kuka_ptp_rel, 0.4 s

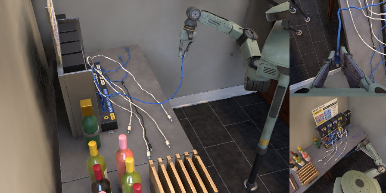R joints 71 95 -62 102 115 -100 96, 676 -92 980, 8 33 -94, 83 50 24, 14. Torso joints 582. Base. Camera 74 1376 1924, 40 -67 -62, -87 -49 -3

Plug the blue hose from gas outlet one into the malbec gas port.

PTP_REL {A1 0.10, A2 2.33, A3 -0.81, A4 -0.40, A5 1.95, A6 0.22, A7 -16.47}
GRIP(0.0)
